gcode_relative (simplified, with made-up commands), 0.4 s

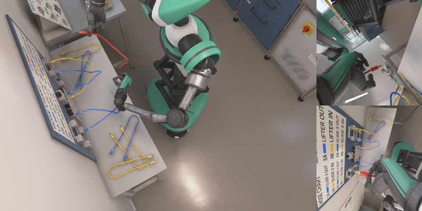R 464 -43 1357, 57 72 -40, 1 -50 -87, 0, tips 18 37 105, 19 52 107, 6 45 62, -10 43 56, -22 42 51. L 396 -63 940, 13 -98 -17, 99 12 9, 14, tips 17 -26 106, 17 -68 108, 6 -43 74, -10 -40 66, -21 -39 59. Base. Camera 498 672 2209, -15 -33 -93, -88 48 -2

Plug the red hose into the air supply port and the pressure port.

T2 G91 G1 X-0.5 Y-1.4 Z-0.3 A0.0 B0.1 C-0.4 S14.6
